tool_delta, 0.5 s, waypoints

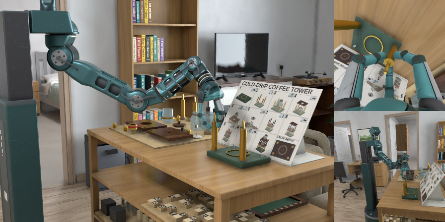R 180 324 1519, 15 98 -14, -49 19 85, 24, tips 0 -19 151, 18 10 152, -18 10 152. Base. Camera 1273, 0 18 98, 100 1 0

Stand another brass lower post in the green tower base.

R500499497500500500511t500494501i504502501m496502501
